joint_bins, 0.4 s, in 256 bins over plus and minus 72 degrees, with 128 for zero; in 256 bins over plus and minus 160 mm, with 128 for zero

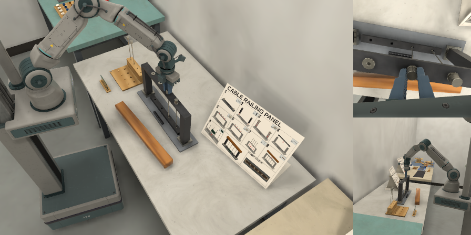R joints -13 46 -42 89 34 59 113, 608 -140 241, 0 0 -100, 48 -88 0, 16. Torso joints 605. Base. Camera 350 -1079 1220, 19 60 -77, 95 -31 0

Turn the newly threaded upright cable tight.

127 128 127 128 129 128 130 17 128 128 128 128
